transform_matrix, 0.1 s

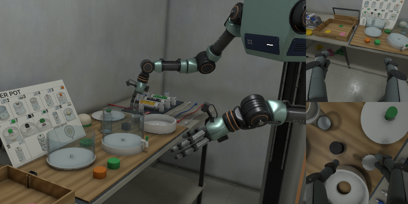R 523 -495 113, 26 -5 -97, -20 -98 0, 86, tips 0 -52 146, 12 51 147, -12 51 147. L 565 294 232, 71 -44 -55, -54 -84 -2, 126, tips 0 75 145, 12 -74 147, -12 -74 147. Base. Camera 921 1100 597, -29 -92 -27, -96 29 5
right matrix: 0.945 -0.202 0.256 0.523 -0.194 -0.979 -0.055 -0.495 0.262 0.002 -0.965 0.113; gripper: 0.086; thumb: 0.000 -0.052 0.146; index: 0.012 0.051 0.147; middle: -0.012 0.051 0.147
left matrix: 0.451 -0.537 0.713 0.565 -0.309 -0.843 -0.440 0.294 0.837 -0.021 -0.546 0.232; gripper: 0.126; thumb: 0.000 0.075 0.145; index: 0.012 -0.074 0.147; middle: -0.012 -0.074 0.147
base: 0.000 0.000 0.000

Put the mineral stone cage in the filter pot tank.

right matrix: 0.921 -0.301 0.248 0.519 -0.290 -0.954 -0.080 -0.503 0.261 0.002 -0.965 0.104; gripper: 0.087; thumb: 0.000 -0.053 0.146
left matrix: 0.451 -0.537 0.713 0.565 -0.309 -0.843 -0.441 0.294 0.838 -0.021 -0.546 0.232
